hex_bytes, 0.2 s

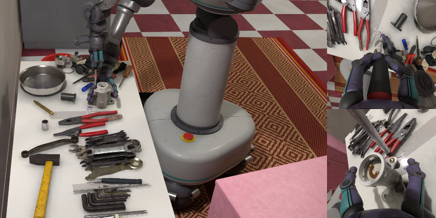R -103 791 1150, 0 50 -87, -87 44 25, 83, tips 0 -49 96, 8 48 97, -8 48 97. L -132 677 1156, -1 100 0, -47 0 88, 7, tips 0 10 95, 8 -5 94, -8 -12 96. Camera 838, 7 58 81, 99 -11 0

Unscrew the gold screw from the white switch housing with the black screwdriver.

8008008008008008000008008008008008008008008008007E67FB8037F37F8D30FFF800800800800800800800800800
